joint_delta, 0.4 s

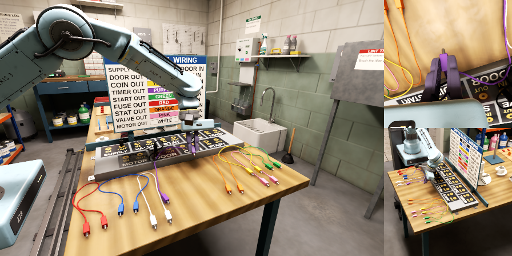R joints 13 50 19 75 -62 80 -82, 666 -96 94, -7 -36 -93, -98 20 0, 11. Torso joints 447. Base. Camera 445 -574 358, 40 85 -35, 91 -42 1

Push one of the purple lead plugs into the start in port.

R540531581391610532422489 B500500500
